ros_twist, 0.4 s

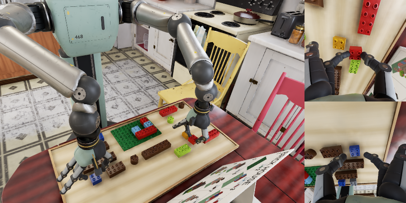R 647 -200 823, 0 0 -100, -1 -100 0, 43, tips 0 -32 145, 23 102 130, 0 30 147, -23 102 130. L 692 212 813, 0 2 -100, 99 13 0, 25, tips 0 22 144, 23 -92 138, 0 -20 145, -23 -92 138. Base. Camera 1050 -279 1411, -65 47 -60, 55 83 7

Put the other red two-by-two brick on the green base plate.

right_twist: {linear: {x: 0.000, y: 0.001, z: 0.000}, angular: {x: 0.00, y: 0.00, z: 0.00}}
right_gripper: {position: 0.044}
right_thumb: {thumb_x: 0.000, thumb_y: 0.000, thumb_z: 0.000}
right_index: {index_x: 0.000, index_y: 0.000, index_z: 0.000}
right_middle: {middle_x: 0.000, middle_y: 0.000, middle_z: 0.000}
right_ring: {ring_x: 0.000, ring_y: 0.000, ring_z: 0.000}
left_twist: {linear: {x: -0.145, y: -0.118, z: 0.058}, angular: {x: 0.00, y: -0.02, z: 1.07}}
left_gripper: {position: 0.010}
left_thumb: {thumb_x: 0.000, thumb_y: 0.000, thumb_z: 0.000}
left_index: {index_x: 0.000, index_y: 0.024, index_z: 0.013}
left_middle: {middle_x: 0.000, middle_y: 0.000, middle_z: 0.000}
left_ring: {ring_x: 0.000, ring_y: 0.014, ring_z: 0.008}
cmd_vel: {linear: {x: 0.000, y: 0.000}, angular: {z: 0.000}}
